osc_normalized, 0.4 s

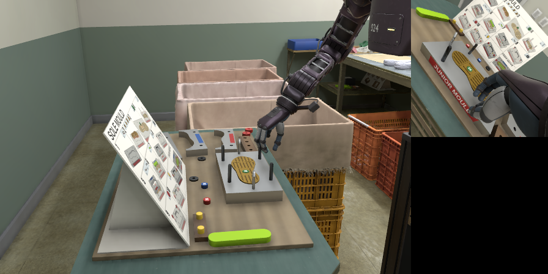R 296 -202 82, 2 -1 -100, 98 20 2, 18, tips 13 24 104, 20 55 105, 5 55 105, -8 33 55, -18 33 50. Base. Camera 607 784 483, -12 -93 -34, -99 13 -2

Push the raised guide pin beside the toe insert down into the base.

[0.000, 0.005, -0.070, 0.000, 0.000, 0.000, 0.55, 0.000, 0.000, 0.000, 0.000, 0.000, 0.000, 0.000, 0.000, 0.000, -0.006, -0.001, 0.005, 0.000, 0.000, 0.000, 0.000, 0.000, 0.000]
